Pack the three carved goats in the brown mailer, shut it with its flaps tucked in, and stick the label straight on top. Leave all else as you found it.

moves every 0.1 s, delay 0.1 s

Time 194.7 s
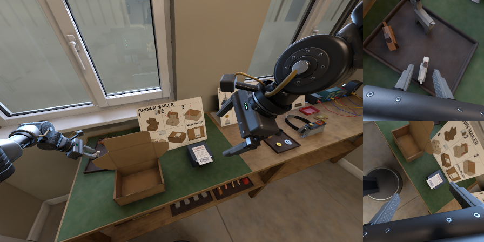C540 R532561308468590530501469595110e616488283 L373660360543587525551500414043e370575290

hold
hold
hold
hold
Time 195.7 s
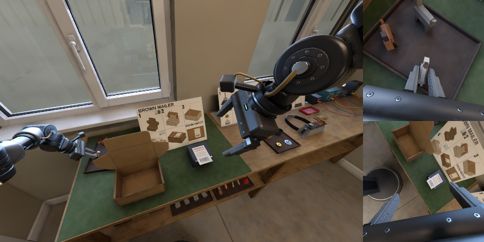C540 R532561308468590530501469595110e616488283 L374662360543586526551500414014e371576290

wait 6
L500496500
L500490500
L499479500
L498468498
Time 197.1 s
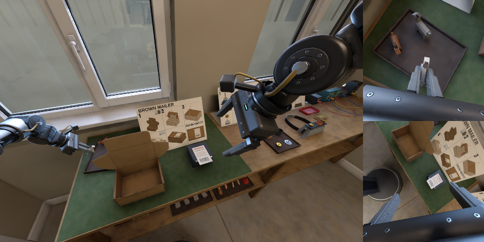C540 R532561308468590530501469595110e616488283 L373645358542587526552500414014e363566284

L517484459500493500500
L522491452500492500500
L525495449500491499500
L527496449500490499500
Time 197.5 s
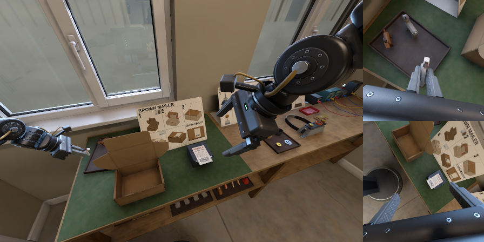C540 R532561309468590529501469595110e616488283 L379637344539587530559501419014e351564263

L528496450500491499500
L529496449500491499500
L529495451500491499500
L530496454500491499500
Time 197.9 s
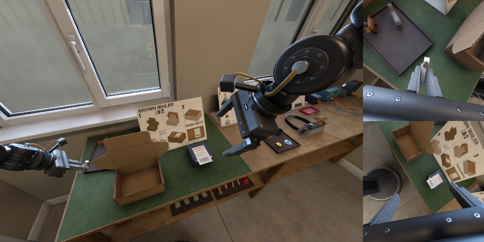C540 R532561309467590529501469595110e616488283 L389636324535587535569501428014e345559243

L533497466499491499500
L539498480499491499500
L545499499500491499500
L550500512500491500500
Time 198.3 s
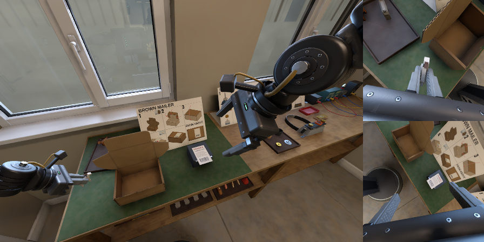C540 R532561309468590530501469595110e616488283 L405634310531587540579500439014e345558240

L552500520500491500500e516527564
L553499522500491500500e524526573
L553499521500490500500e535520580
L553499521500490500500e545515583
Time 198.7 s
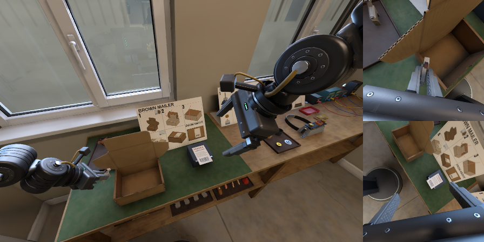C540 R532561308468590530501469595110e616488283 L426634317526586543586499449014e353568267

L552499521500491501500e551499584
L548500519500492501500e555483577
L536499514500493501500e547477558
L523500509500495500500e533480535
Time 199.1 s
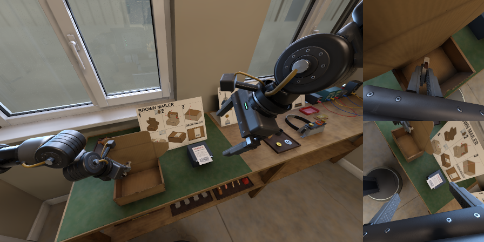C540 R532561308468590530501469595110e616488283 L445634324520586546592500460014e373564296

L511499504
hold
hold
hold
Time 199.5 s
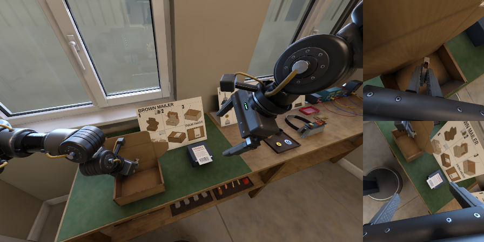C540 R532561309468590530501469595110e616488283 L450633326519586547593500463014e377561300

hold
hold
L502504499
L503510498499499500500e505502504
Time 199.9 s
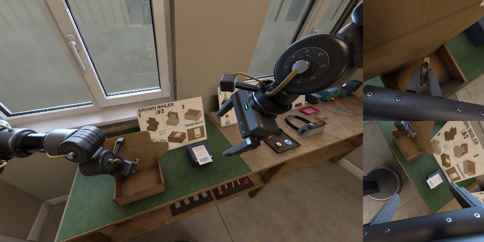C540 R532561308467590530501469595110e616488283 L450633326519586547593500463014e377561300

L503519497
L503527499
L502536500
L501540501
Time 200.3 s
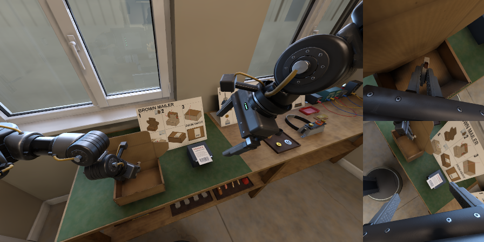C540 R532561308467590530501469595110e616488283 L451642326518587546593500464014e378570299

L500539501
L500535501
L500527501
L500520500
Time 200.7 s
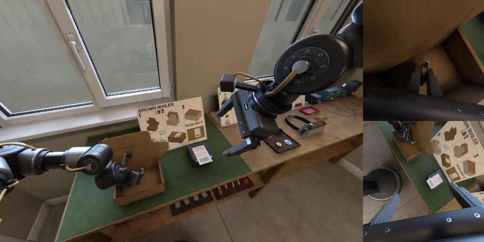C540 R532561308468590530501469595110e616488283 L451656326518587546593500464014e377580295

L500512500
L500507499
L500502500
hold
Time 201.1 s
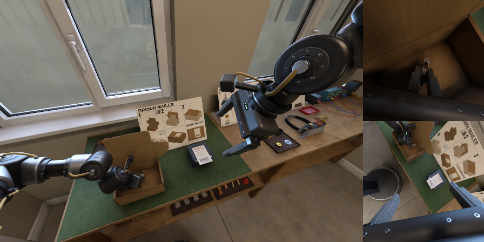C540 R532561309467590530501469595110e616488283 L451662326518587546593500464014e376585291

hold
L501500500500500501515
hold
hold
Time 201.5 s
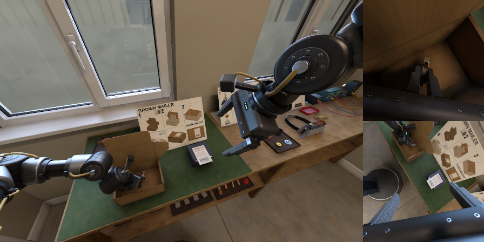C540 R532561309468590530501469595110e616488283 L452662326518587546593500464014e376585292

hold
hold
hold
L500496500
L499491499
